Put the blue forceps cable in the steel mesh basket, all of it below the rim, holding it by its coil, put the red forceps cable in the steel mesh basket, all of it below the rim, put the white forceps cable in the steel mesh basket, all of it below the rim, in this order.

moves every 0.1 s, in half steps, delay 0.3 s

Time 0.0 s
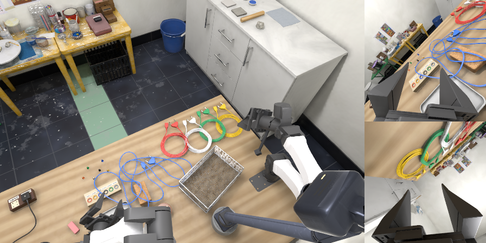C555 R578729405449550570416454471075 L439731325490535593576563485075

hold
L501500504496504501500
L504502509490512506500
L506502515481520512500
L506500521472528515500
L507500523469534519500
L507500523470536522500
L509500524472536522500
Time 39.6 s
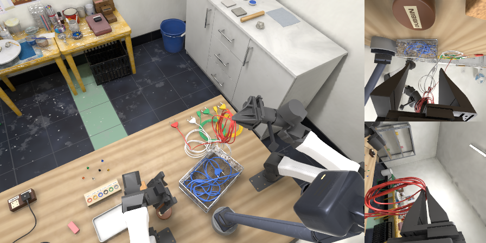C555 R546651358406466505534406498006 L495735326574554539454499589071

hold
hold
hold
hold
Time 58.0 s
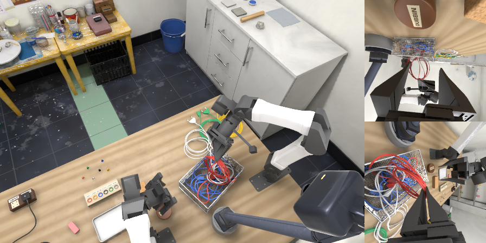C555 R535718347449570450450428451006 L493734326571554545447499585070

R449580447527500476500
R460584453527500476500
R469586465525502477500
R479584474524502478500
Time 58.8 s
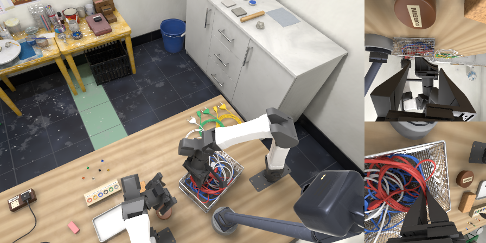C555 R521748332476594475435465433006 L493734326571554545447499585070

hold
hold
hold
hold
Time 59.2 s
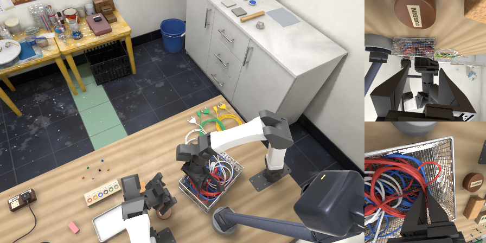C555 R521750332478595476434467432006 L493734326571554545447499585070

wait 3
R494516500
R486516492
R482516486504502499515
R482516486
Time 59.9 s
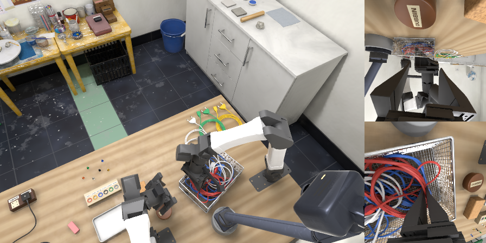C555 R521750332478595476434467432006 L493734326571554545447499585070

R491518493
hold
hold
hold
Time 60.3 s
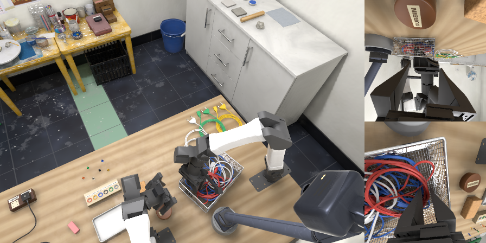C555 R519750330476594477434467432021 L493734326571554545447499585070

R497492503501502497500
R499462509501506497505
R501424514500508500500
R499396526500512504507
R491390555502522506500
R483408582509530501507
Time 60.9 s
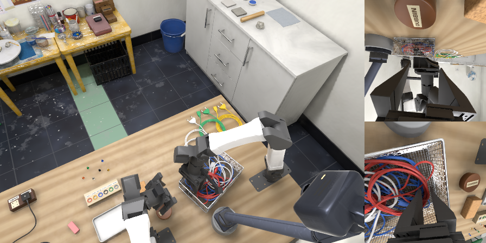C555 R520747330479595478432469433026 L493734326571554545447499585070

R481446606513536495500
R480476619515538490507
R480504626514540486500
R479522626513540484505
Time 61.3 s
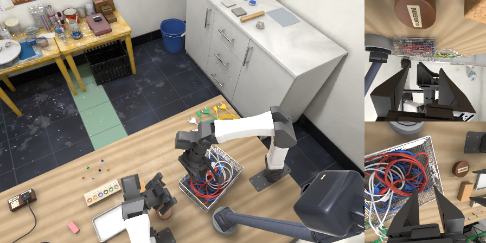C555 R518731341476596484424471442040 L493734326571554545447499585070

R480534624512538482500
R480542619512534482500
R482554614512530480500
R488564601512528480500
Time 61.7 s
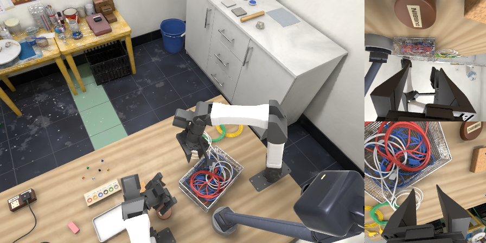C555 R515731364481598497410482460052 L493734326571554545447499585070

R492560578511522483500
R495550553508514486500
R495530532
hold
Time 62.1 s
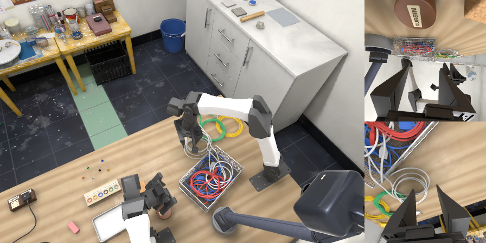C555 R512741384493599507403495475052 L493734326571554545447499585070

hold
R497506510
R497510510
R494530513
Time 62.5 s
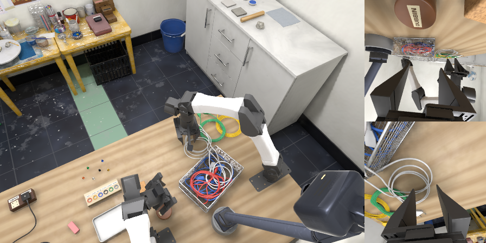C555 R511746388497600509402499478052 L493734326571554545447499585070

R494554517
R495562515
R499556509500502496500
R500542504
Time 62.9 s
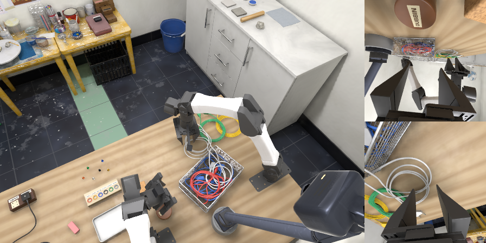C555 R510751390496599510402498479052 L493734326571554545447499585070

R502534506
R504530505
R505532502
R505532502
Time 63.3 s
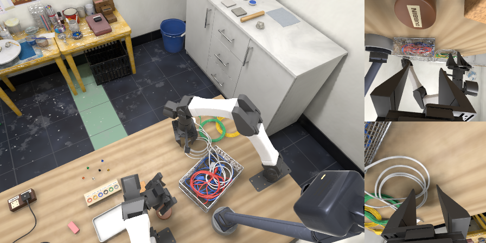C555 R509756390496599510402498479052 L493734326571554545447499585070

R506534504
R506534504500502496460
R505534502500502496460
R510534505500502496460
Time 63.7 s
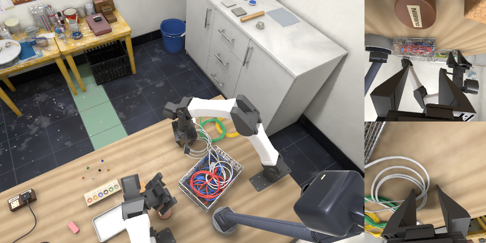C555 R509757390496599510402498479052 L493734326571554545447499585070

R511534502502500493476
R511534500502500493500
hold
R514522503
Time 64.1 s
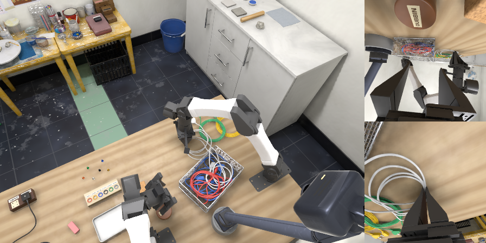C555 R508757390495599510402497479004 L493734326571554545447499585070

R517498504
R527468504
R542436507
R536422514
R517434517
hold
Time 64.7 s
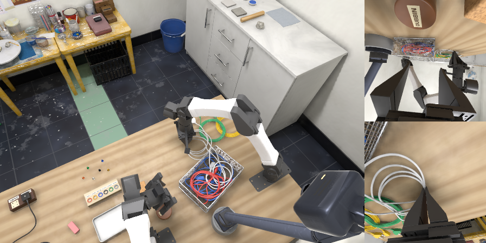C555 R512756389499600508402501480004 L493734326571554545447499585070

hold
hold
R504482511503500507507
R507478512500498515500
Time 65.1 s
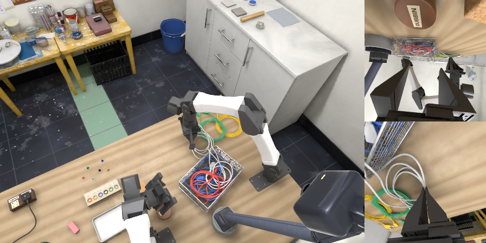C555 R515748390499600508402500480004 L493734326571554545447499585070

R511476513494498524507
R514476509490498530500
R516474509487496539500
R516468509484496547500
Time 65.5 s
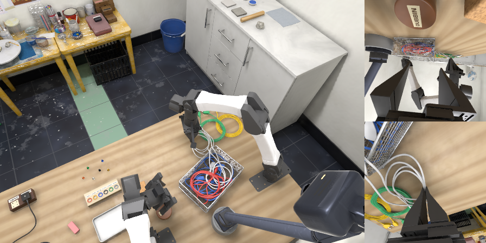C555 R515746392491599507402493479005 L493734326571554545447499585070

R518458512482496559500
R517450515481496567500
R518438519480496576500
R514428525480498581500
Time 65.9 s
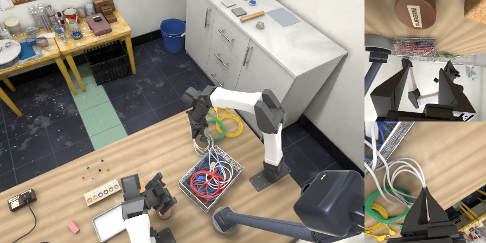C555 R518740394459591495411459481005 L493734326571554545447499585070

R513416534482500585500
R512406541485500581500
R509392544487502576500
R507382545489504571500
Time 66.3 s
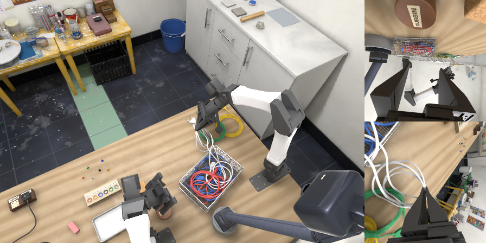C555 R521730399424563486438423488005 L493734326571554545447499585070

R507376540492506561500
R509372533493506552500
R512364525494506545500
R514362514497506536500
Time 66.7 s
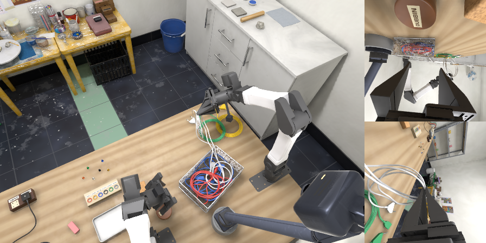C555 R521710409404522486478403497005 L493734326571554545447499585070

R518366497500506528500
R522370480500506522500
R529374463504508520500
R535380446505510519500
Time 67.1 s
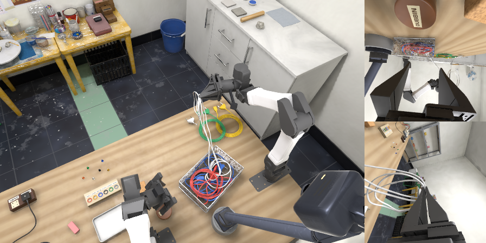C555 R522687412400499490501400502005 L493734326571554545447499585070

R539394425507512519500
R546416409505512517500
R547438396500510517500
R548456387498508518500
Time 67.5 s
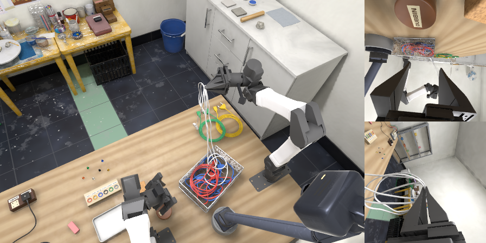C555 R529664401401487496513401500005 L493734326571554545447499585070

R548472387498508518500
R548484393498508516500
R542494404496508517500
R537498414495506515500
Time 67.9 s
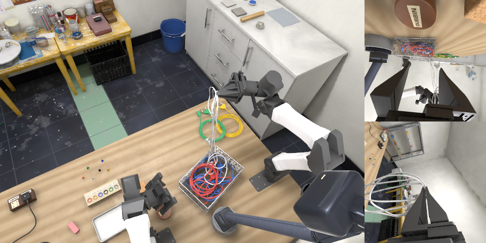C555 R537656382403477500523403498005 L493734326571554545447499585070

R531502430496504512500
R525502443498504511500
R519502456499504509500
R515500466500502506500
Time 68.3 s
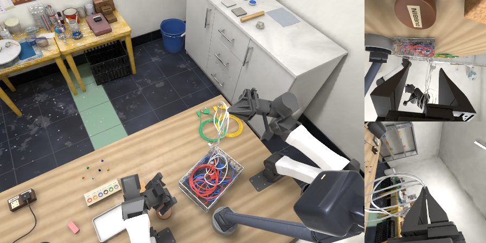C555 R544655366405469504531405498005 L493734326571554545447499585070

R510500481500502504500
hold
hold
hold
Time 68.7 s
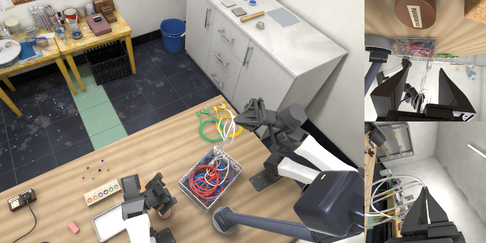C555 R547655359407464505536407498005 L493734326571554545447499585070

hold
hold
hold
hold
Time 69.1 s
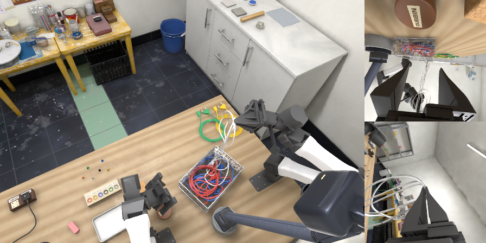C555 R547655359407464506536407498005 L493734326571554545447499585070

hold
hold
hold
hold
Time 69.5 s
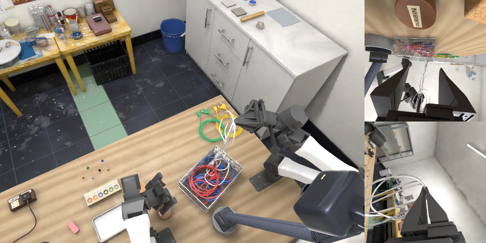C555 R547655359407464506536407498005 L493734326571554545447499585070

hold
hold
hold
hold
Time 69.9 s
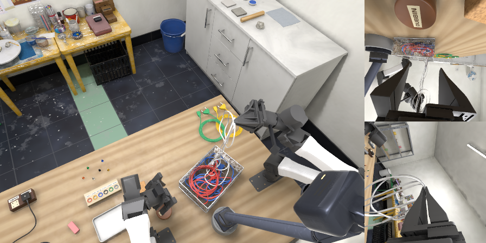C555 R547655359407464506536407498005 L493734326571554545447499585070

hold
hold
hold
R499528492501494491500
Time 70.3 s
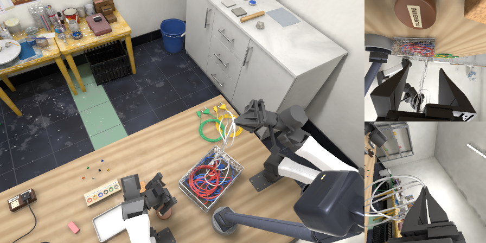C555 R547655359407464506536407498005 L493734326571554545447499585070

R497558482501486480500
R493590471500478468500
R489610466501474459500
R484622459505470453500
R477624451508468450500
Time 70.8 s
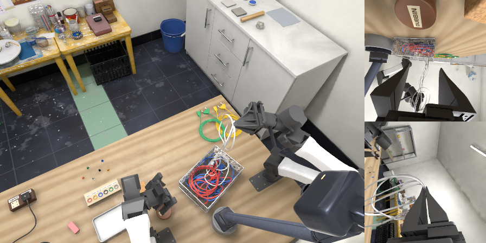C555 R547661356404472500528404500005 L493734326571554545447499585070

R464618441511462446500
R454608436513460446500
R446594439519462450500
R444590445524464452500
